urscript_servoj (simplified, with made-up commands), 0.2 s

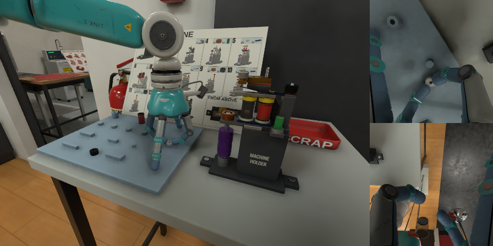R joints 117 73 -96 112 -61 84 11, 403 -251 252, 0 0 -100, -69 -73 0, 27, tips 0 -20 111, 94 0 110, 0 20 111, -94 0 110. L joints 76 50 -81 101 -95 77 -14, 451 188 16, 0 -1 -100, 16 -99 1, 9, tips 0 11 111, 88 0 115, 0 -12 111, -88 0 116. Torso joints 464. Base. Head 22 24. Camera 162 35 212, 85 34 -41, 37 -93 0
right: servoj([2.0399, 1.2713, -1.6811, 1.9486, -1.0726, 1.4720, 0.1853])
right: rq_move(201)
right: set_thumb([0.000, -0.020, 0.111])
right: set_index([0.094, 0.000, 0.110])
right: set_middle([0.000, 0.020, 0.111])
right: set_ring([-0.094, 0.000, 0.110])
left: servoj([1.3340, 0.8771, -1.4189, 1.7708, -1.6542, 1.3408, -0.2421])
left: rq_move(237)
left: set_thumb([0.000, 0.011, 0.111])
left: set_index([0.088, 0.000, 0.115])
left: set_middle([0.000, -0.012, 0.111])
left: set_ring([-0.088, 0.000, 0.116])
set_torso([0.464])
set_base([0.000, 0.000, 0.0000])
set_head([0.3842, 0.4203])

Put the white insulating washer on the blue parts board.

right: set_index([0.097, 0.000, 0.107])
right: set_middle([0.000, 0.019, 0.111])
right: set_ring([-0.096, 0.000, 0.108])
left: servoj([1.3339, 0.8769, -1.4186, 1.7699, -1.6530, 1.3409, -0.2433])
left: rq_move(245)
left: set_thumb([0.000, 0.009, 0.110])
left: set_middle([0.000, -0.009, 0.109])
left: set_ring([-0.091, 0.000, 0.112])
set_base([0.000, 0.000, 0.0005])
